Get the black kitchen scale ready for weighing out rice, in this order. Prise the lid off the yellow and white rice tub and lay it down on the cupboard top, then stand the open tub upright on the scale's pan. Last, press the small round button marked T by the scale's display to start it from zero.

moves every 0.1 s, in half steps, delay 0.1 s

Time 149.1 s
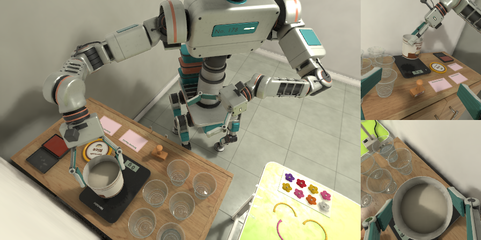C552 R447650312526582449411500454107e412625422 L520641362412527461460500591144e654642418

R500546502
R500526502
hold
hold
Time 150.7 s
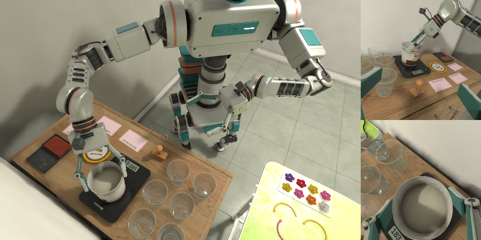C552 R446659312524581447408500460112e410627425 L520641362412527461460500591144e654642418

hold
hold
R499492504
R496480515502500502500
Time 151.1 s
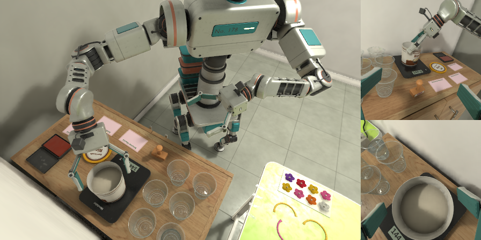C552 R446659312524581447408500460137e410627425 L520641362412527461460500591144e654642418

R495464535504502503482
R493454566511504505500
R497458595519508508460
R503478617528510510465
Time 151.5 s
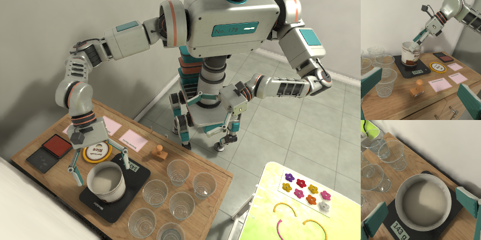C552 R446655316522583448408500461124e408623428 L520641362412527461460500591144e654642418

R510510624534512512460
R514542619538512513460
R513574597536512511460
R509600565532510510464
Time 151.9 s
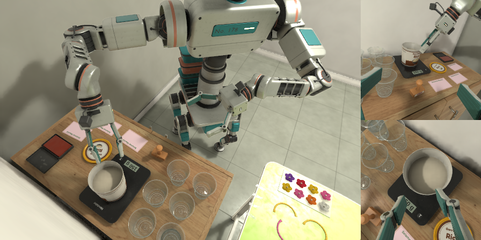C552 R447654333514590460406500466050e404612435 L520641362412527461460500591144e654642418

R506606533525508507465
R504594514517506506500
R503566504510504503500
R500538502
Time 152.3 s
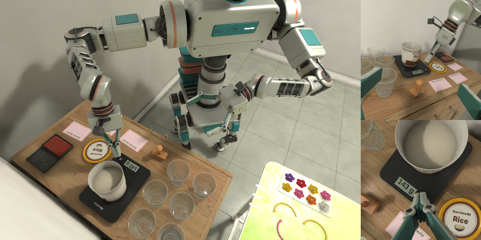C552 R448669341509596473404500471000e405615434 L520641362412527461460500591144e654642418

hold
hold
hold
hold
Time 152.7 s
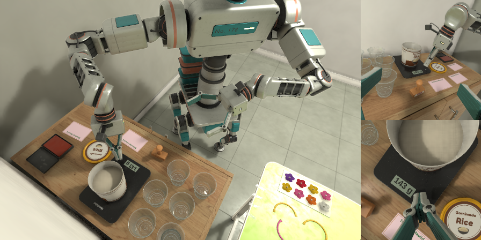C552 R448673341508597475404500472000e406618433 L520640362412527461460500591144e654642418

hold
R502508500
R502518502
R502528502
R502532502
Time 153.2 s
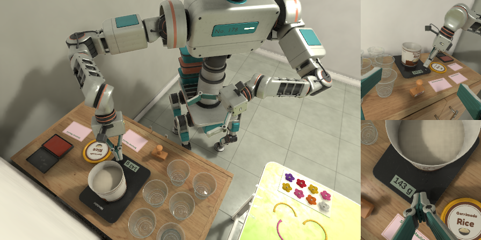C552 R448675341508597475404500472000e406618433 L520641362412527461460500591144e654642418

R500528500
R500524500
R500518500
R500514500
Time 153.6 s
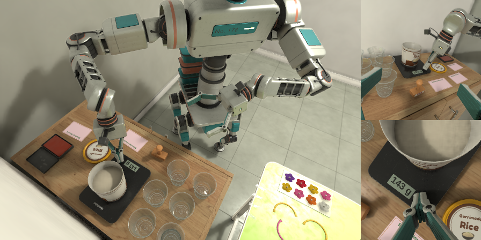C552 R448679341508597475404500472000e406619433 L520641362412527461460500591144e654642418

hold
R500506500
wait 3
R500490502
R501470504500500500510
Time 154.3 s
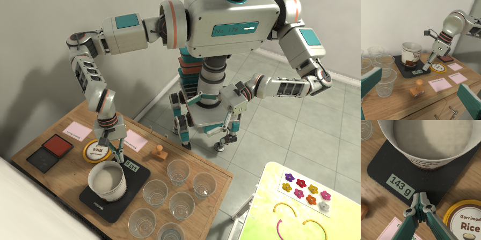C552 R448680342508596475404500472000e405619433 L520641362412527461460500591144e654642418

R501438510
R502408518500500500540
R502390530500500500540
R501384540502500500540
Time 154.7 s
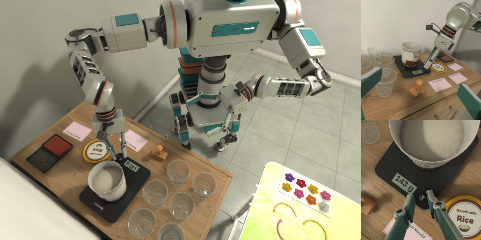C552 R449671343508596475404500472040e405616434 L520640362412527461460500591144e654642418

R503388550502500500540
R505392552502500500540
R504412546500500500540
R503434536500500500540
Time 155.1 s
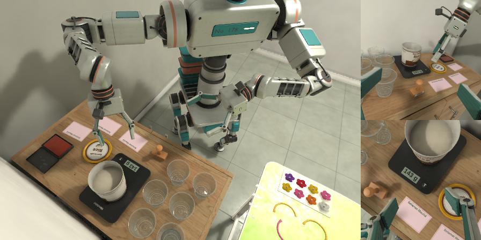C552 R449654350507597475404500472101e403606438 L520640362412527461460500591144e654642418

R501462522502500500535
R500480512
hold
R500498502500500500500
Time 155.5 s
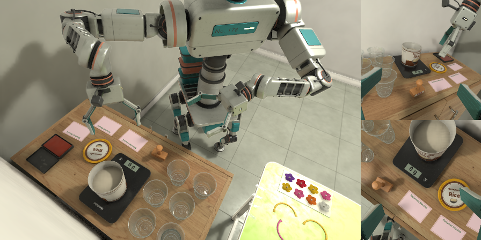C552 R449647354507597475404500472144e403601442 L520641362412527461460500591144e654642418

hold
R500500500
hold
hold
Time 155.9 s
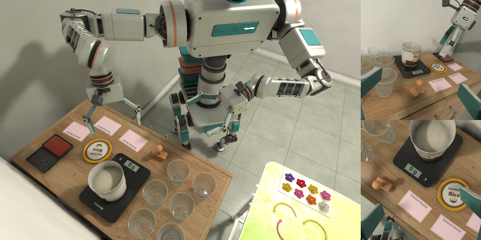C552 R449647354507597475404500472144e403600442 L520641362412527461460500591144e654642418

hold
hold
hold
hold
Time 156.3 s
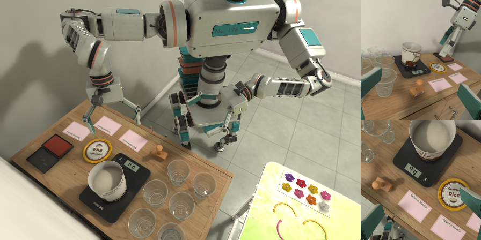C552 R449647354507597475404500472144e403600442 L520641362412527461460500591144e654642418

hold
hold
hold
hold
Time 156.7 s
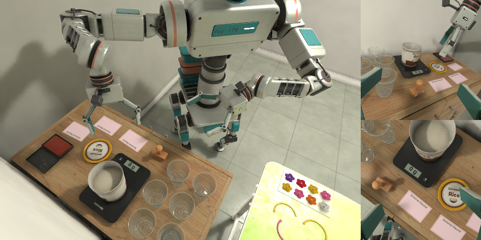C552 R449647354507597475404500472144e403600442 L520641362412527461460500591144e654642418

done
